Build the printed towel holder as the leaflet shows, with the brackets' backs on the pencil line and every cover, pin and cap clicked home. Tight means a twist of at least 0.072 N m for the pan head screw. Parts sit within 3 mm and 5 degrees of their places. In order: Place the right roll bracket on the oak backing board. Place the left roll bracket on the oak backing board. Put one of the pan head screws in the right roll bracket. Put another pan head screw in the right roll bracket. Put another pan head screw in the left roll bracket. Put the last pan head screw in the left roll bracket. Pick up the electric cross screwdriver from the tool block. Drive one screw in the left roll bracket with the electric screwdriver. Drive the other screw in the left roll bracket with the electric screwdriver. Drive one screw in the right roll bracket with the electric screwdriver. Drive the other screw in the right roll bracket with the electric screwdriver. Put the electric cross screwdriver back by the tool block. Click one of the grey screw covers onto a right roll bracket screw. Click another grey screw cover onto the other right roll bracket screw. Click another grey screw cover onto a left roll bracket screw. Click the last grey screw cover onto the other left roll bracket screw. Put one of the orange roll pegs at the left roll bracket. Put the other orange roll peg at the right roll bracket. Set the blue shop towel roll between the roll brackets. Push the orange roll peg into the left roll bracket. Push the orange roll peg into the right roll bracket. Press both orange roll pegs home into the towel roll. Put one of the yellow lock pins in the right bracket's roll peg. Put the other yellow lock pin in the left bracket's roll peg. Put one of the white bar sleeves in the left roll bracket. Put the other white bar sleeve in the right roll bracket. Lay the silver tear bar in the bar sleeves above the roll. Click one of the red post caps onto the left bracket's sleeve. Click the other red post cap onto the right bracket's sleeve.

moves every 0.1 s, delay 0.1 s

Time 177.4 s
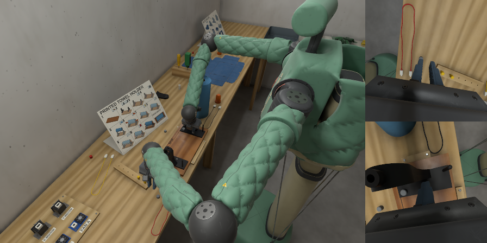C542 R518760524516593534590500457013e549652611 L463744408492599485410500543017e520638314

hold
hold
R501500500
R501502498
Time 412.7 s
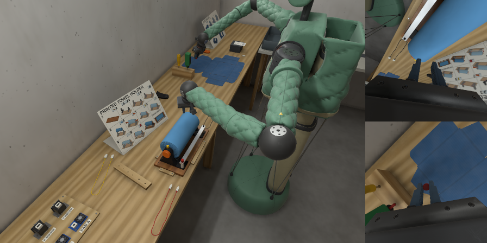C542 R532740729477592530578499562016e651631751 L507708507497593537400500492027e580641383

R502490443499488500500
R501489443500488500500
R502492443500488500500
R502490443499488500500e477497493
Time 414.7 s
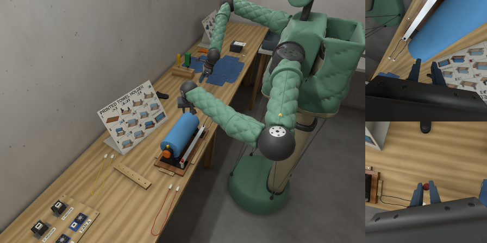C542 R533726608463593502503499600016e590626717 L507708507497593537400500492027e580641383

R502496443499488500500
R502497442499488500500e463502458
R502498443500488501500
R503499442500488501500
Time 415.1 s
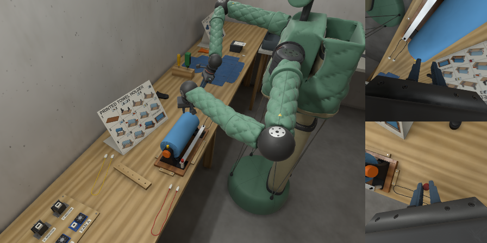C542 R533726584463593495486499599016e574626701 L507708507497593537400500492027e580641383

R503500443499488500500
R503501443499488500500
R503502443500488500500
R503504443500488500500
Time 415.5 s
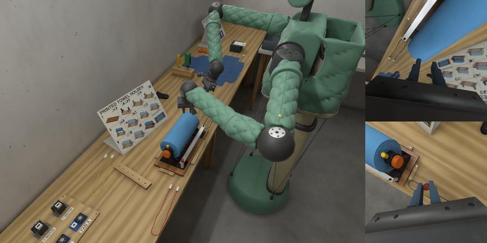C542 R533727559465593489469499595016e562629682 L507708507497593537400500492027e580641383

R503504446500489500500
R502502467499493500500
R502500488
hold
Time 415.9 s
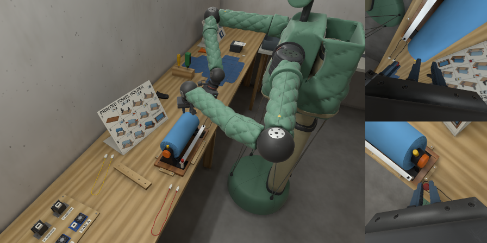C542 R533728544466593485459500591016e557631670 L507708507497593538400500492027e579641383

R503498503500500501500
hold
R501499500
hold
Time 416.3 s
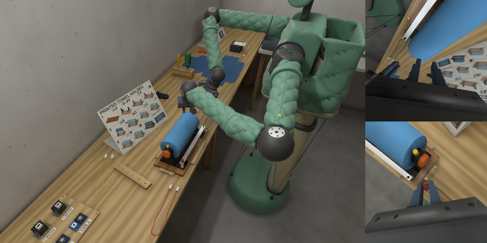C542 R534728545466593485459500591016e557631670 L507708507497593537400500492027e579641383

hold
hold
R501499502
hold
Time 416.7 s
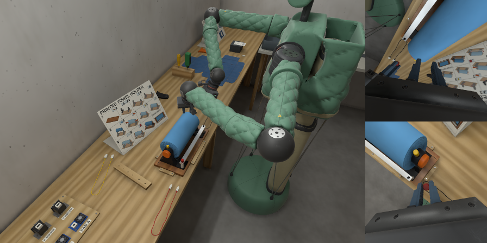C542 R533728545466593485459499591016e557631670 L507708507497593538400500492027e579641383

hold
hold
hold
R502505478500495500500
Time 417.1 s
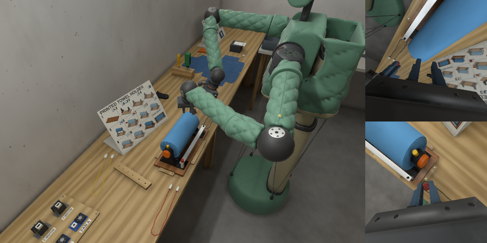C542 R533729545466593485459500591016e557631670 L507708507497593538400500492027e579641383

R502511458500491500500
R503515452500490500500
R502515463500491500500
R502514475500493500500
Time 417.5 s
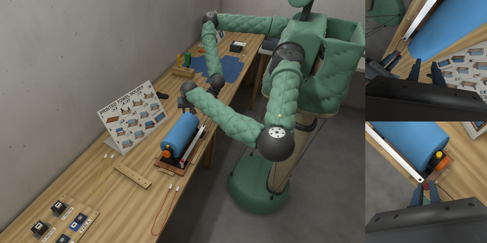C542 R533735528468593481447499585016e551636656 L506708506497593538400500492027e579641383

R502512485499496500500
R502510493499498500500
R502508498
R502505500
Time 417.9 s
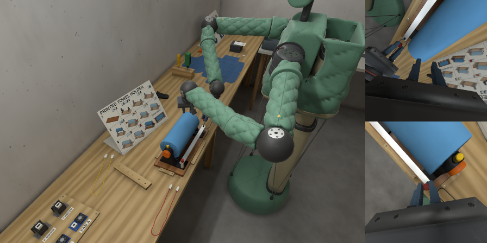C542 R534740523469593479444500583016e550640652 L507708507497593537400500492027e579641384

hold
hold
hold
hold
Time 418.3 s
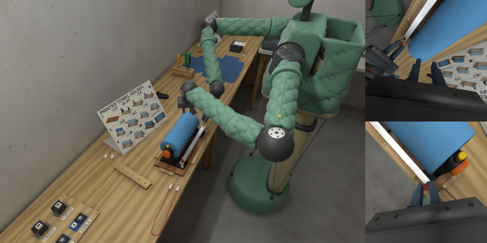C542 R534741523469593479444500583016e550641651 L507708507497593538400500492027e579641383

hold
R502498501
R502498501
R502498501
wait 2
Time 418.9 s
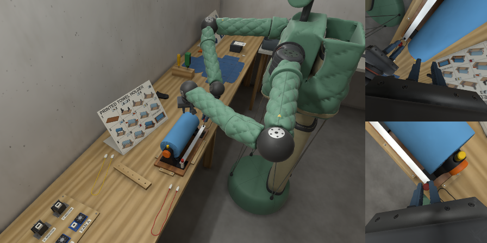C542 R534740523469593479444500583016e550641651 L507708507497593538400500492027e579641383

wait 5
R500505500
R498512500
R499515500
R499512500
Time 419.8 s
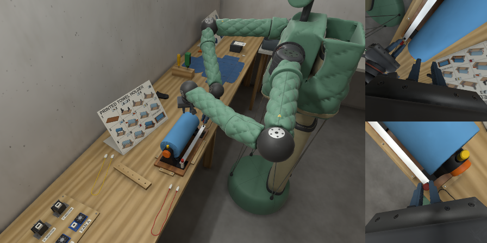C542 R533745523470593479444500583016e550644651 L507708507497593538400500492027e579641383

R500510500
R501508500
R502508500
R502508500
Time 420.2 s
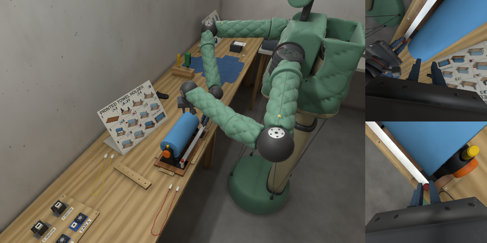C542 R533749523470593479444500583016e550646650 L507708507497593537400500492027e579641383

R501508501
R501507500
R500507500
R500508500
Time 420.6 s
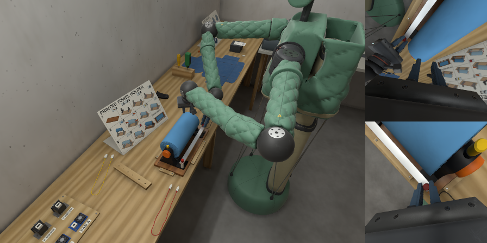C542 R533751523469593479444500583016e550648650 L507708507497593537400500492027e579641383

R500509500
hold
hold
hold
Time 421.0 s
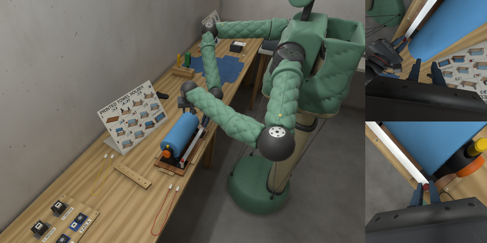C542 R533751523469593479444500583016e550648650 L507708507497593538400500492027e579641384

hold
R500504500
R501501500
R501498501
R501496501
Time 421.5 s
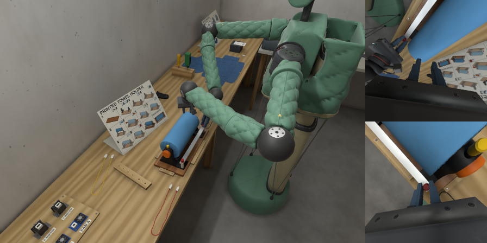C542 R533751523469593479444500583016e550648650 L507708507497593538400500492027e579641383

hold
R501496501500500501500
hold
hold
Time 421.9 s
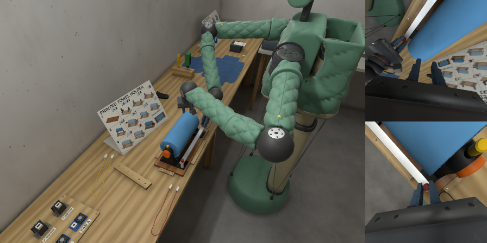C542 R533751523469593479444500583016e550648650 L507708507497593538400500492027e579641383

R501496500500500500511
hold
R502496501
hold
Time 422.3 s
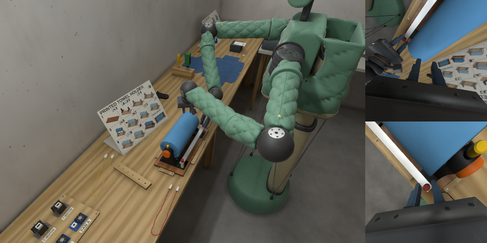C542 R532750523469593479444500583027e550647650 L507708507497593538400500492027e579641383

R502497501
R502487501
R502474502
R504460507
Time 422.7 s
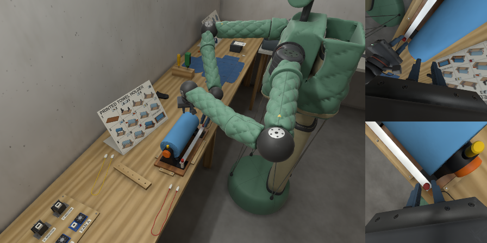C542 R533747523469593479444500583027e550644651 L507708507497593538400500492027e579641383

R507452512500500500513
R509446519
R511447522
R511447525
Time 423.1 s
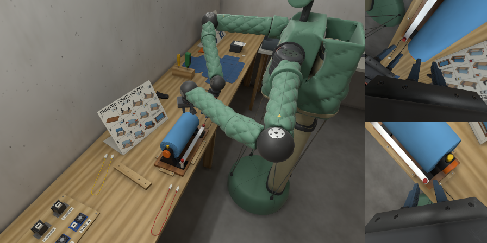C542 R535727529469593479444500583040e553629660 L507708507497593538400500492027e579641383

R512452525
R511458522
R509467518
R506476513
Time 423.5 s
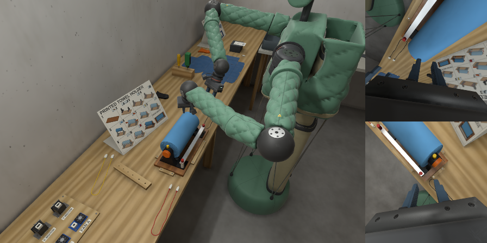C542 R539709538469593479444500583040e558616671 L507708507497593538400500492027e579641383

R505484508e505487506
R503491504e502492502
Re499501499
hold
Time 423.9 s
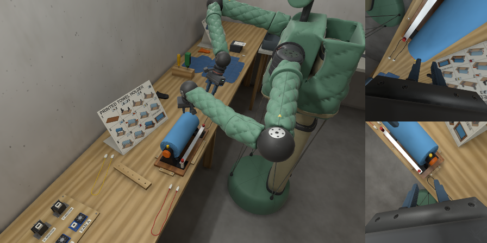C542 R541703541469593479444500583040e560612673 L507708507497593538400500492027e579641383

R502500501
hold
hold
hold
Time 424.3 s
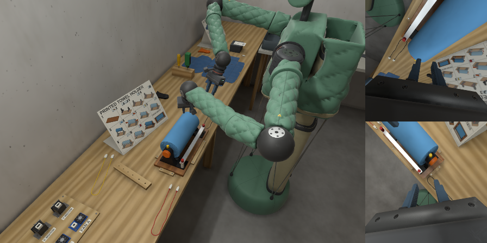C542 R541703541469593479444500583040e560613673 L507708507497593537400500492027e579640383

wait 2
R506499509 L501499501500500500523
R511499520 L501500502
R515499529 L499504507497503500500
R516498532 L496509513493506500500
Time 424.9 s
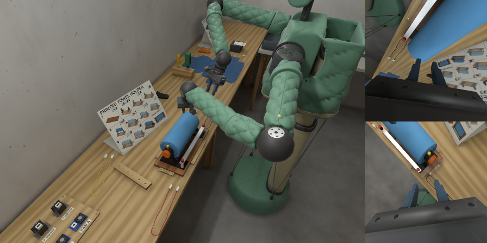C542 R543703546469593479444500583040e563612680 L506709507497593537400500493047e577640384

R514499530 L494511522489508500500
R511499524 L493511529487510500460
R509499516 L494508533486511501460
R507499510 L496506534486512502460
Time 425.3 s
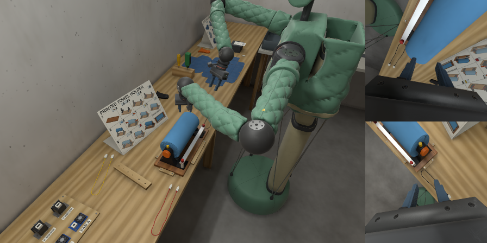C542 R548703558469593479444500583040e569612689 L503714517501597522400500506050e555639396

L498505535485512502460
L500507535486511503474
L502512534486511503500e445497550
R502498501 L503518530486511504500e450498549
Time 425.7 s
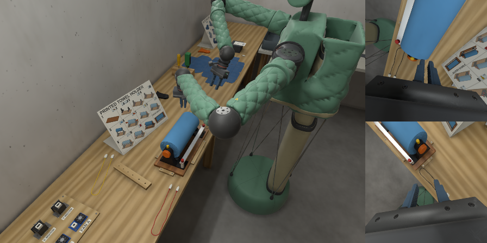C542 R549703559469593479444500583040e569612690 L502717531500600502402500522000e533638414

Re500499498 L504523524487511504500
L505526517488511504500
L505524508490509504500
L505521503492507504500
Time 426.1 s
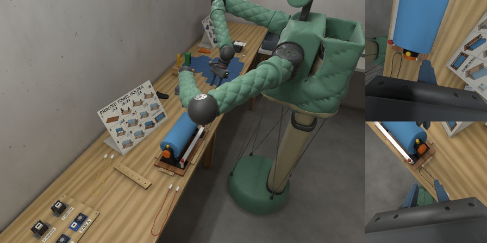C542 R549703560469593479444500583040e569611689 L503728541494598484407500537000e519639430

L504515500494505503500
L503509501496503502500
hold
hold
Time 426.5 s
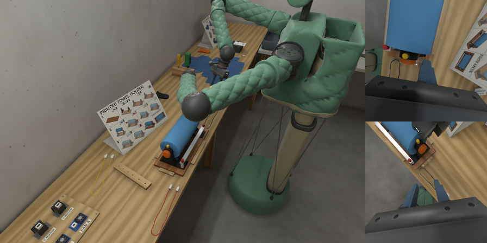C542 R549703559469593479444500583040e569611689 L504734541489597477410500543000e516641435

L501498501500501500500
hold
hold
hold
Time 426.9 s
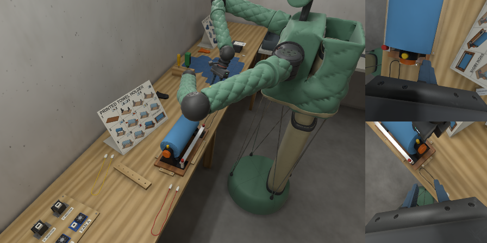C542 R549703559469593479444500583040e569611689 L504734541489597477410500544000e516641435

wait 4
L503502497
L503505494500499500500
L503505492
L502503493
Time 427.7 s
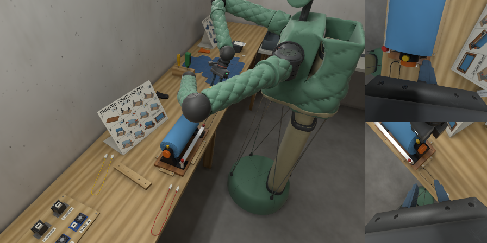C542 R549703559469593479444500583040e569611689 L504736539489597477410500543000e517642433

L501501495
L500500497e499497501
L500499497e499497501
L500498498
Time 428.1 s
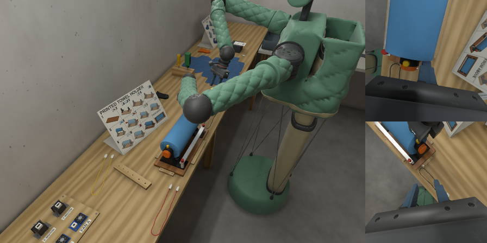C542 R549703559469593479444500583040e569611690 L504737537489597477410500543000e518641432

hold
hold
hold
hold
L504490505
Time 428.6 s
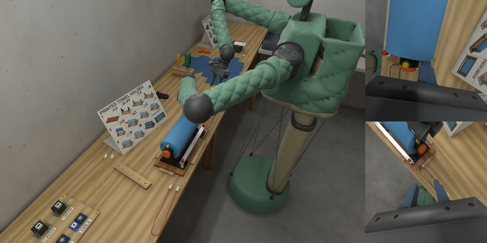C542 R549703559469593479444500583040e569611689 L504737536489597477410500543000e518641431

L506481511
L507468513
L506459511500500500540
L503452505e501484500
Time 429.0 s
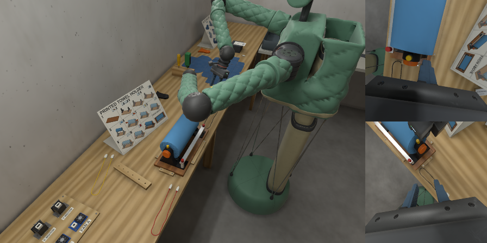C542 R549703560469593479444500583040e569611690 L505728540489597477410500543000e517638432

L501450500e504482495
L499455497e505485493
L499464496e504491496
L499474497e502491498
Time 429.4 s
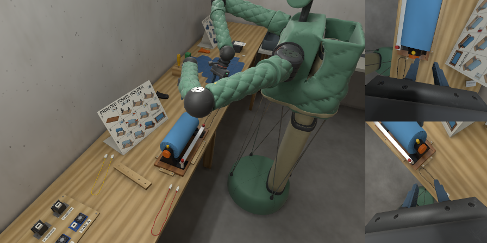C542 R549703559469593479444500583040e569611689 L505709540489597477410500543040e520631429

L500484498e501494498
L501490500e499498502
Le498501503
hold
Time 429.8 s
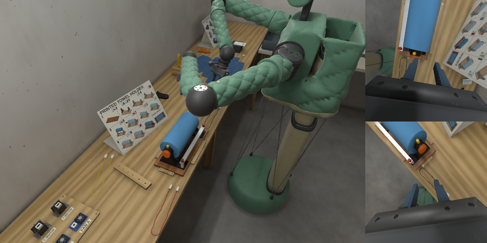C542 R549703560469593479444500583040e569611690 L505703539489597477410500543040e520629428

hold
hold
hold
hold
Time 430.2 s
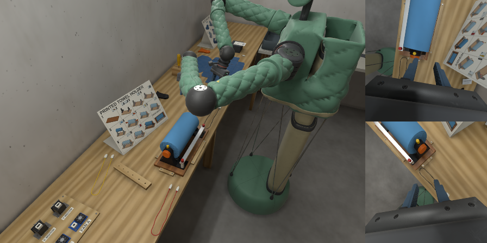C542 R549703559469593479444500583040e569611689 L505704539489597477410500543040e521629428

hold
hold
hold
hold
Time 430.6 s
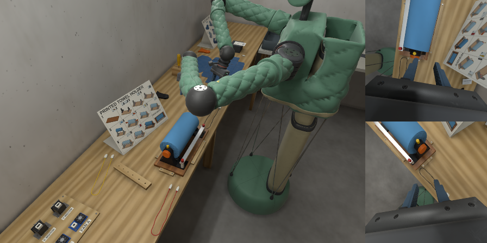C542 R549703559469593479444500583040e569611689 L505704539489597477410500543040e521629428

hold
hold
hold
hold
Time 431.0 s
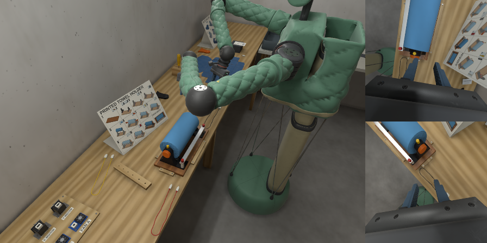C542 R549703559469593479444500583040e569611689 L505704539489597477410500543040e521629428

done
